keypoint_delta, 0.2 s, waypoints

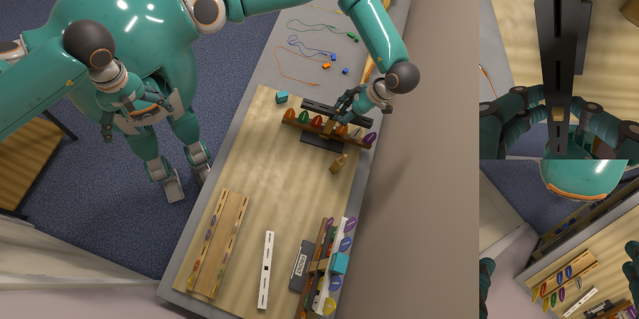R -230 605 337, 0 100 0, 82 0 57, 126, tips 0 -75 146, 12 74 147, -12 74 147. L 291 808 474, -32 93 16, -38 3 -92, 18, tips 0 17 144, 12 -18 146, -12 -17 146. Base. Camera 985, -1 93 37, 100 1 0

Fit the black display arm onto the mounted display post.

R500500500 L500507500506500513494500487t500472485i500523490m500527487
